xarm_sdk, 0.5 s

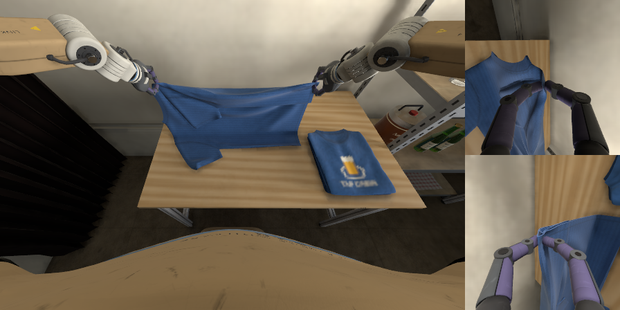R 656 -327 274, 71 0 -71, -71 0 -71, 1, tips 0 -11 144, 0 6 143. L 658 304 276, 71 0 -71, 71 -1 71, 0, tips 0 11 144, 0 -6 144. Base. Head 0 57. Camera 89 0 646, 54 0 -84, 0 -100 0
right.set_servo_cartesian([656.0, -326.9, 274.4, -135.0, 0.0, -90.2])
right.set_gripper_position(4)
right.move_thumb(0.0, -10.8, 144.4)
right.move_index(0.0, 6.5, 143.1)
left.set_servo_cartesian([658.0, 304.2, 276.4, 134.9, -0.2, 89.8])
left.set_gripper_position(0)
left.move_thumb(0.0, 10.5, 144.5)
left.move_index(0.0, -5.9, 144.0)
base.move(0.0, 0.0, 0.0)
head.move(0.0, 57.3)

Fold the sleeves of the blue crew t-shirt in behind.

right.set_servo_cartesian([669.3, -327.0, 259.6, -135.0, 0.0, -90.2])
right.set_gripper_position(0)
right.move_thumb(0.0, 9.9, 133.5)
right.move_index(0.0, -21.4, 125.7)
left.set_servo_cartesian([670.8, 303.8, 261.2, 134.9, -0.2, 89.8])
left.move_thumb(0.0, -10.4, 133.0)
left.move_index(0.0, 22.4, 125.7)
